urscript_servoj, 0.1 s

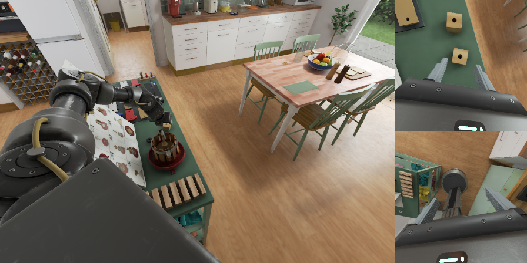R joints 136 38 -84 139 -81 49 -162, 322 -215 494, 0 0 -100, 0 -100 0, 110. L joints 70 67 -106 78 -33 -22 -50, 546 630 74, 43 27 -86, 53 -85 0, 63. Torso joints 920. Base. Head 38 46. Camera 113 50 736, 54 43 -72, 62 -78 0
servoj([2.3652, 0.6568, -1.4703, 2.4337, -1.4139, 0.8472, -2.8280]) # right
rq_move(0) # right
servoj([1.2297, 1.1624, -1.8437, 1.3654, -0.5722, -0.3772, -0.8722]) # left
rq_move(109) # left
set_torso([0.920])
set_base([0.000, 0.000, 0.0000])
set_head([0.6698, 0.8106])

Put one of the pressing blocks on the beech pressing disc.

servoj([2.3645, 0.6559, -1.4712, 2.4320, -1.4148, 0.8463, -2.8297]) # right
servoj([1.1878, 1.1075, -1.8455, 1.2536, -0.5329, -0.3271, -0.8838]) # left
set_base([0.000, 0.000, -0.0001])
